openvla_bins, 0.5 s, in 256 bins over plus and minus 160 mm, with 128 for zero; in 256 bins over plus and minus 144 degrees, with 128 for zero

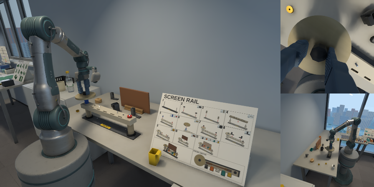R -366 -4 1255, 6 94 33, 93 7 -37, 40. Base. Camera 588, -7 -94 -34

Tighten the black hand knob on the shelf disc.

117 131 121 132 176 145 61 128 128 128
